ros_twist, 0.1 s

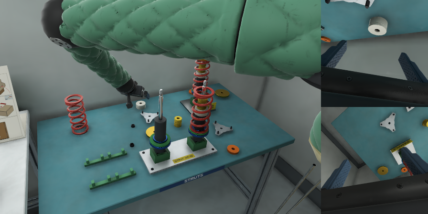R 627 -73 381, 0 0 -100, 25 97 0, 106. L 908 378 109, 59 -40 -71, 55 83 -1, 108. Camera -136 605 744, 79 -27 -55, -31 -95 2

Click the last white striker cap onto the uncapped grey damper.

right_twist: {linear: {x: 0.000, y: -0.003, z: 0.000}, angular: {x: 0.00, y: 0.00, z: 0.00}}
right_gripper: {position: 0.106}
left_twist: {linear: {x: 0.092, y: -0.057, z: -0.103}, angular: {x: 0.01, y: 0.00, z: 0.13}}
left_gripper: {position: 0.108}
